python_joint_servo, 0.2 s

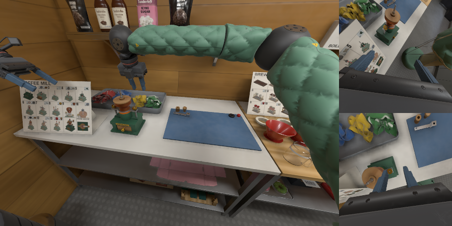R joints 110 1 -87 95 -85 93 -83, 632 291 266, 27 -2 -96, -4 -100 1, 42. L joints 91 105 -67 109 138 -92 -47, 471 634 312, 19 -67 -72, -89 -42 15, 110. Torso joints 481. Camera 144 27 487, 80 18 -58, 22 -98 0
right.servo_j([1.928, 0.014, -1.527, 1.659, -1.485, 1.618, -1.454])
right.gripper.move(0.042)
left.servo_j([1.587, 1.831, -1.169, 1.903, 2.404, -1.613, -0.817])
left.gripper.move(0.110)
torso.move(0.481)

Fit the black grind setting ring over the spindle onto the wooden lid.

right.servo_j([1.907, 0.097, -1.549, 1.719, -1.505, 1.611, -1.437])
left.servo_j([1.587, 1.832, -1.170, 1.903, 2.404, -1.614, -0.818])
